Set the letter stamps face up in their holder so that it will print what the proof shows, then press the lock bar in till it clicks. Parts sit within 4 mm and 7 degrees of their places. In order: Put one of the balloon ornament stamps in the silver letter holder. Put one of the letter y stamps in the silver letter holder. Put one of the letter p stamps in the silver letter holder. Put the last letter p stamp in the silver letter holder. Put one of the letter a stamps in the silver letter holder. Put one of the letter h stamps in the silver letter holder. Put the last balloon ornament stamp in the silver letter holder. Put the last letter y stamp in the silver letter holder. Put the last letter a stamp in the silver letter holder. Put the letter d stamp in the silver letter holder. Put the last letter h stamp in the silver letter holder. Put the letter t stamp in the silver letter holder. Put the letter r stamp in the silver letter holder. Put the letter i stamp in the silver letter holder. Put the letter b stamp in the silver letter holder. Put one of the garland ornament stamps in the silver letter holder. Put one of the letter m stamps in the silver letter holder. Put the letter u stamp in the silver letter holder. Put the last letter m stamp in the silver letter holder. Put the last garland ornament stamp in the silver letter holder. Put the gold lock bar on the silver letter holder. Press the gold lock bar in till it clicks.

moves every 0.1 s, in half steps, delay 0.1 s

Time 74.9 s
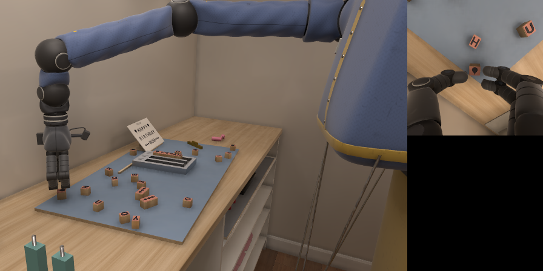C516 R405601454500600500538500407027t500474659i515524660m485524660e484477520

R504520497
R504512497
R503506499502500501500
hold
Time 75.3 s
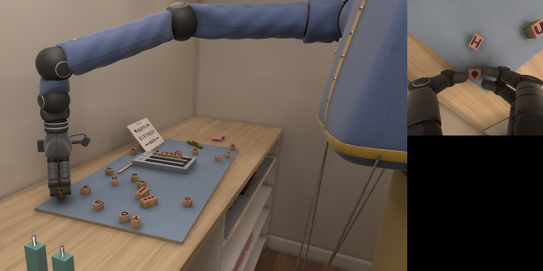C516 R405606454500600500540500408027t500474659i515524660m485524660e484480520

R502498496
hold
hold
Rt500504500i500496500m500496500
Rt500505500i500495500m500495500
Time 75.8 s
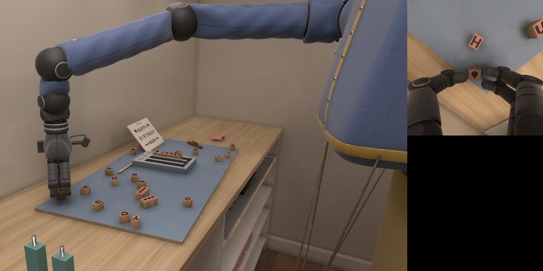C516 R405606454500600500540500408027t500474659i515524660m485524660e484480519

Ri500495500
Rt500503500i500495500m500495500
Rt500499499i500499499m500499499
Rt500501498i500498498m500498499
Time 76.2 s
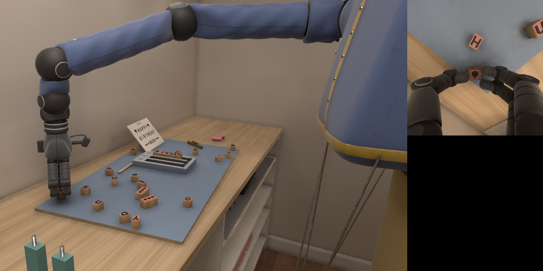C516 R405606454500600500540500408019t500478659i515519661m485520661e484480519

R501498498t500503497i500498498m500498498
R501486498
R504474500t500504498i500497499m500497499
R514456508t500504499
